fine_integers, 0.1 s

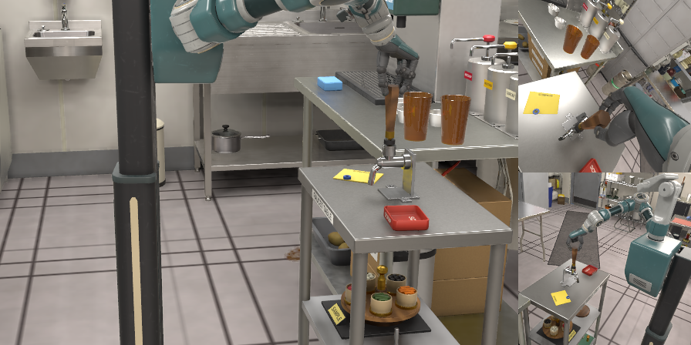R 507 -16 263, -1 -1 -100, 83 56 -1, 28, tips 16 25 124, 24 69 125, 6 68 125, -10 43 56, -22 42 50. Base. Camera 115 -1923 652, 4 95 -30, 100 -4 1
50725,-1647,26337,-14728,-27727,144,2821,1583,2519,12416,2374,6903,12491,562,6777,12455,-1039,4323,5564,-2177,4180,5049,0,0,0

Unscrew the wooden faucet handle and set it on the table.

50679,-1564,26299,-15242,-27433,143,3044,1687,2373,12414,2371,7151,12488,570,6850,12443,-1055,4292,5572,-2123,4152,5111,-10,-4,-1
